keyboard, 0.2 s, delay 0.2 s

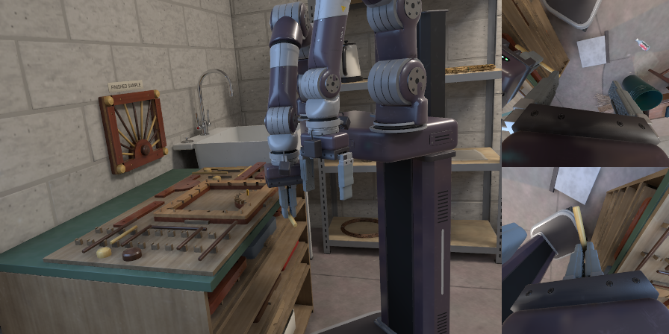R 59 338 943, 0 100 1, -99 0 -11, 8. L 138 259 845, -1 100 0, 62 0 -79, 94. Base. Camera 435, -2 22 97, 99 10 0

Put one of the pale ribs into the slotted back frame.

R> x8 B -6 1 -6.8
